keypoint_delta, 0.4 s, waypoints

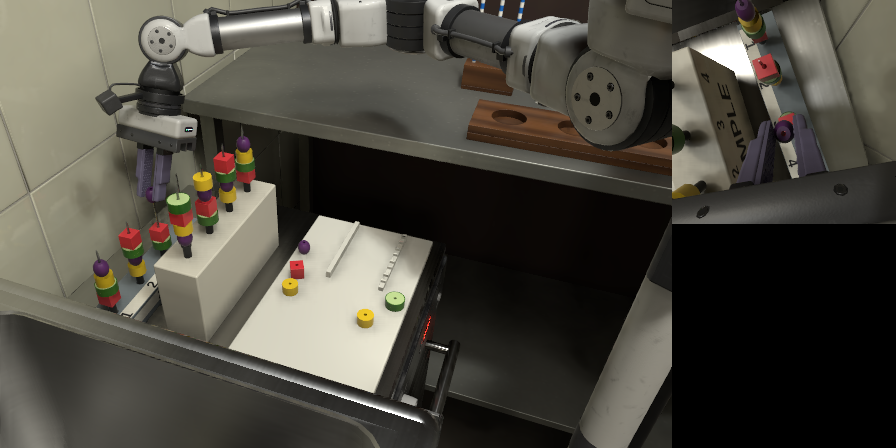R -276 504 765, -16 93 -34, -90 0 43, 19. Base. Camera 664, 1 59 81, 100 -1 0

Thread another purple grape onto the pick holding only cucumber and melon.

R500547500496499502505499498 B500500500
